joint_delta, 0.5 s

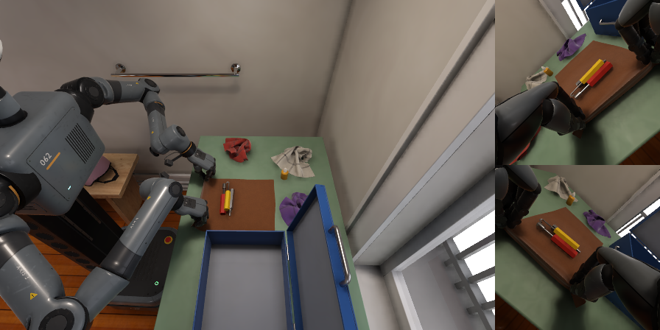R joints 48 49 -59 118 -144 81 -113, 451 -32 45, -8 -2 -100, 99 12 -9, 0, tips 16 39 124, 24 50 125, 6 49 124, -13 47 120. L joints 19 62 -52 136 20 -75 68, 451 150 45, -7 2 -100, -99 9 7, 0, tips 16 -38 125, 24 -51 125, 6 -48 125, -13 -48 120. Torso joints 616. Base. Camera 666 -450 825, -5 65 -76, 100 5 -2

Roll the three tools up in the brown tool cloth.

R506499505490515501490500t504528487i499482492m500492496r499500500 L510498506495519495493500t504469486i499518492m500509495r500499500 B500500500
